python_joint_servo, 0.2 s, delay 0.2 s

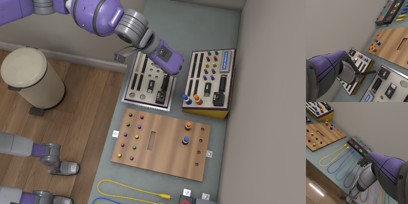R joints 24 33 -12 144 21 -103 33, 362 -192 130, -10 0 -99, 99 0 -10, 96, tips 15 -12 123, 21 106 124, 4 106 125, -13 107 122. L joints 66 54 -44 94 52 -58 -3, 584 303 128, 12 22 -97, -88 48 0, 0, tips 15 -36 124, 16 -55 126, 7 -45 63, -10 -43 56. Torso joints 449. Base. Camera 572 -119 914, -4 37 -93, 100 7 -2
right.servo_j([0.422, 0.570, -0.203, 2.512, 0.366, -1.805, 0.582])
right.gripper.move(0.096)
right.move_thumb(0.015, -0.012, 0.123)
right.move_index(0.021, 0.106, 0.124)
right.move_middle(0.004, 0.106, 0.125)
right.move_ring(-0.013, 0.107, 0.122)
left.servo_j([1.160, 0.944, -0.771, 1.637, 0.906, -1.016, -0.046])
left.gripper.move(0.000)
left.move_thumb(0.015, -0.036, 0.124)
left.move_index(0.016, -0.055, 0.126)
left.move_middle(0.007, -0.045, 0.063)
left.move_ring(-0.010, -0.043, 0.056)
torso.move(0.449)
base.move(0.000, 0.000, 0.000)

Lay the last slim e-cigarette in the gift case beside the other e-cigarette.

right.servo_j([0.423, 0.570, -0.205, 2.512, 0.365, -1.806, 0.582])
left.servo_j([0.987, 1.132, -0.646, 1.572, 1.310, -0.908, -0.123])
left.move_thumb(0.016, -0.047, 0.120)
left.move_index(0.018, -0.043, 0.121)
left.move_middle(0.007, -0.045, 0.062)
